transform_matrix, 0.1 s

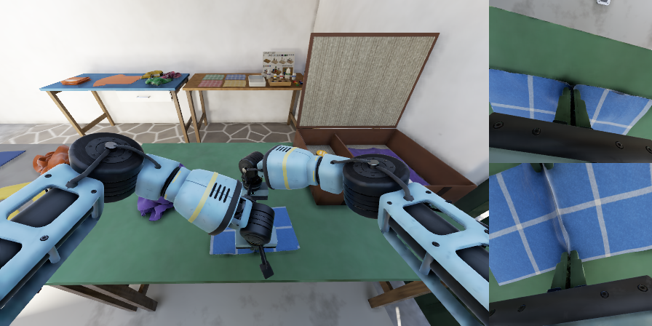R 526 -26 820, -18 1 -98, -1 100 1, 3. L 389 -32 824, 15 -1 -99, -2 100 -1, 3. Base. Head 0 41. Camera 169 0 1377, 75 0 -66, 0 -100 0
right matrix: -0.984 -0.006 -0.180 0.526 -0.007 1.000 0.006 -0.026 0.180 0.008 -0.984 0.820; gripper: 0.003
left matrix: -0.989 -0.015 0.149 0.389 -0.017 1.000 -0.009 -0.032 -0.149 -0.011 -0.989 0.824; gripper: 0.003
base: 0.000 0.000 0.000
head: 0.000 0.721

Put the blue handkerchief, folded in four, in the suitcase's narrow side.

right matrix: -0.984 -0.006 -0.180 0.526 -0.007 1.000 0.007 -0.026 0.180 0.009 -0.984 0.817; gripper: 0.001
left matrix: -0.991 -0.015 0.132 0.389 -0.017 1.000 -0.009 -0.032 -0.132 -0.011 -0.991 0.822; gripper: 0.030
head: -0.001 0.721
